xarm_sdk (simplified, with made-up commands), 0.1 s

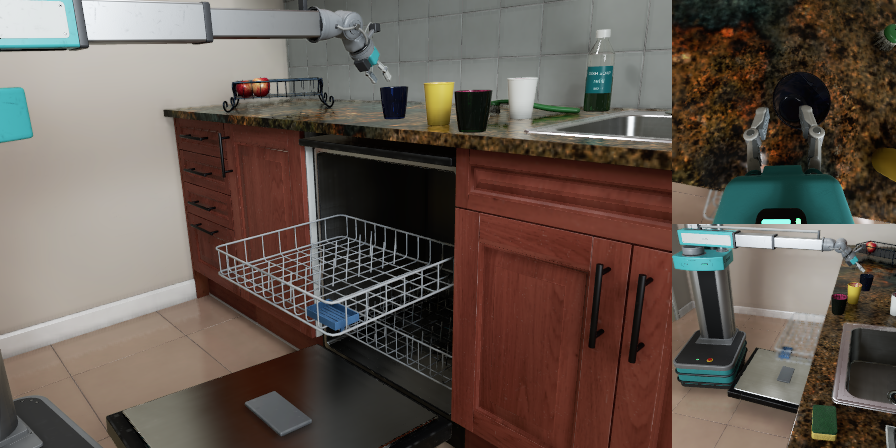R 240 1101 1023, 2 71 -70, 99 10 12, 34. Camera 1173 -156 1062, -64 71 -28, 75 66 -4
arm.set_servo_cartesian([239.6, 1101.2, 1023.3, 169.9, -44.7, 102.8])
arm.set_gripper_position(411)

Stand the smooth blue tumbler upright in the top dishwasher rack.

arm.set_servo_cartesian([232.1, 1114.7, 1007.0, 170.8, -38.0, 101.2])
